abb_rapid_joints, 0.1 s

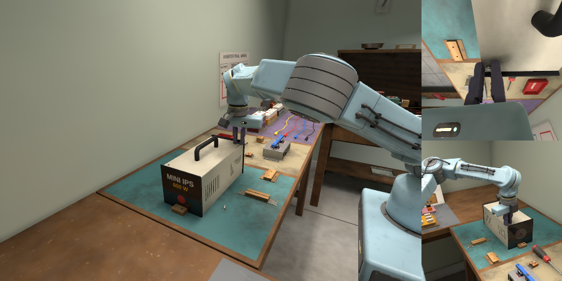R joints -50 64 -87 100 34 100 0, 567 37 930, 0 0 -100, 98 19 0, 12. Torso joints 455. Camera 276 684 1209, 48 -79 -37, -86 -52 -1
MoveAbsJ [-49.8,63.9,-87.3,99.8,33.5,100.3,0.2], vmax, fine, tool0;
g_MoveTo 11.8;
Set_torso [455.4];

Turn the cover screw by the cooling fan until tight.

MoveAbsJ [-49.7,58.0,-81.1,100.4,31.8,92.0,-20.3], vmax, fine, tool0;
g_MoveTo 12.4;
